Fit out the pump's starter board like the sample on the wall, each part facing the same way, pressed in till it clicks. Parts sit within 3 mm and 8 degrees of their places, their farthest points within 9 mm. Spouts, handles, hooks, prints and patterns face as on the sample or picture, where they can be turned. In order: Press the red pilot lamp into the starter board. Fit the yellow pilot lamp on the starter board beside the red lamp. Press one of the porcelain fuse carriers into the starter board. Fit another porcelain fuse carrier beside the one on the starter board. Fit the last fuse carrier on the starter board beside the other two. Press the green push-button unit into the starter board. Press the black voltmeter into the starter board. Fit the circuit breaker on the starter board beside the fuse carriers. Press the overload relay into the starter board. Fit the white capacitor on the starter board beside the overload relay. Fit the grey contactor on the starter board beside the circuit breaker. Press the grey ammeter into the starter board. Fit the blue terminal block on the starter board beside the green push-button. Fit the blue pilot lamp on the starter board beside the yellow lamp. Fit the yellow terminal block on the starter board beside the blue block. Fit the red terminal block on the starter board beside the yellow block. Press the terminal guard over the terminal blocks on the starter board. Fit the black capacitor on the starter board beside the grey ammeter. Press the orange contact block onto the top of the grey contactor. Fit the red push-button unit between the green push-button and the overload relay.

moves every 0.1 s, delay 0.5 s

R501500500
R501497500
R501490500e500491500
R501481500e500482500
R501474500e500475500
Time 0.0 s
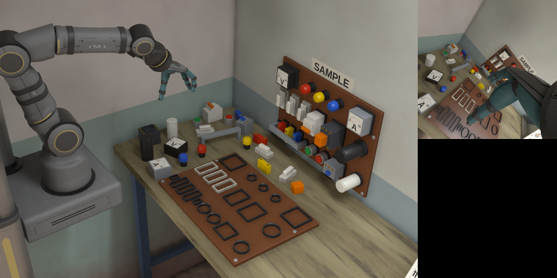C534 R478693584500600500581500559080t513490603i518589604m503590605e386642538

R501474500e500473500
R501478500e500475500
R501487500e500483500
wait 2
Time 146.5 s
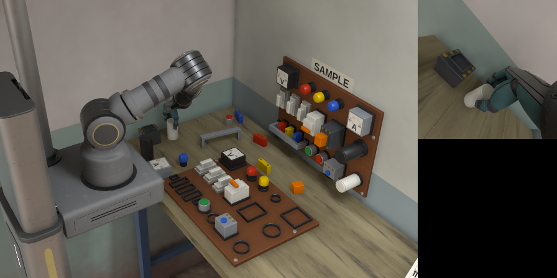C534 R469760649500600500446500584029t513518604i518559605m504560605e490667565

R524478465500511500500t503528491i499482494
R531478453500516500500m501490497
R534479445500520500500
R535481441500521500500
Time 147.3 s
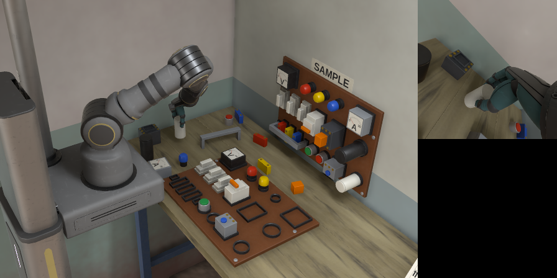C534 R478751637500600500458500591029t513517604i517559605m503559605e489658553

R529487436500522500500
R528488436500522500500
R527489435500521500500
R526490434499522500500
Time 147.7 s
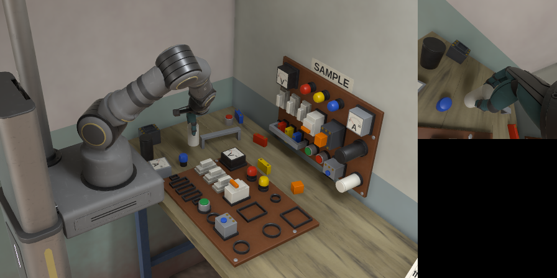C534 R489745616500600500483500599029t513517604i517559605m504559605e484649534

R526491433499522500500
R524492433499522500500
R523493433500522501500
R522493433500522500500
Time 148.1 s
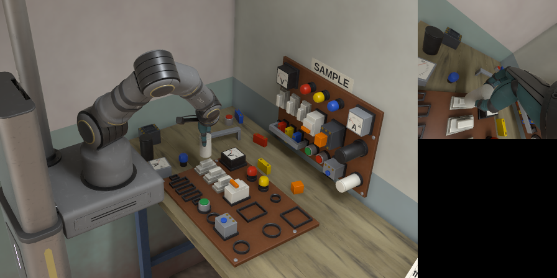C534 R499741594500600500509500600029t513517604i517559605m504559605e473644517

R521494432500521500500
R520496432499521500500
R518498431499522500500
R517500431499522500500
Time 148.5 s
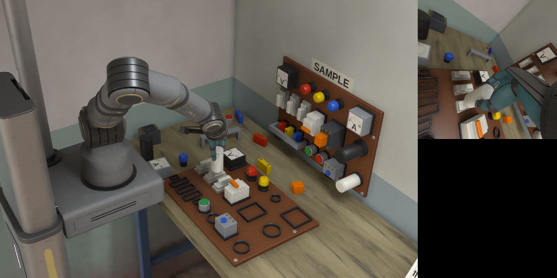C534 R509737568500600500537500593029t513517604i517559605m504559605e455642502

R516503431499522500500
R515507432500521500500
R512513437500520500500
R509520446499517500500
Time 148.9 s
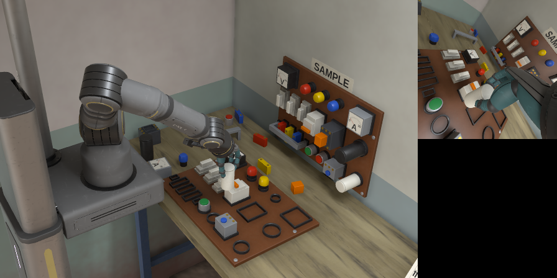C534 R515736548500600500557500582029t513517604i517559605m504559605e447643498

R506527461499512500500
R504533478
R502533490
R501526498
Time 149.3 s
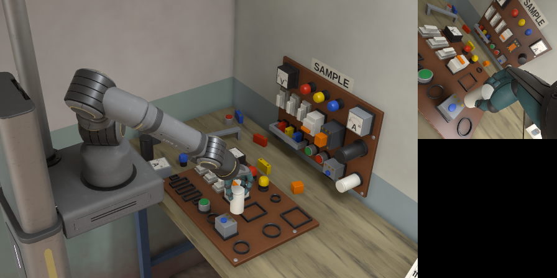C534 R521737524500600501576500565029t513517604i517559605m504559605e440644495

R500517500
hold
hold
hold
